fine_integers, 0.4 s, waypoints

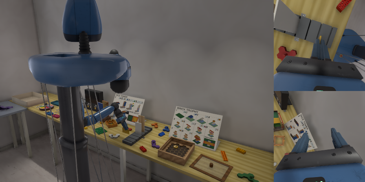R 704 257 635, 74 32 -59, 67 -27 69, 70. L 452 11 121, 15 -43 -89, -99 -10 -11, 3. Base. Camera -778 -876 881, 82 51 -26, 53 -85 -1
70350,25653,63515,19431,17021,12402,6965,45176,1062,12074,20918,-19409,6062,337,0,0,0

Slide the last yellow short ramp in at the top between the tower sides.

70358,25653,63510,19432,17019,12398,6964,52215,11384,15911,25996,-18060,7813,37,-6,-5,-3
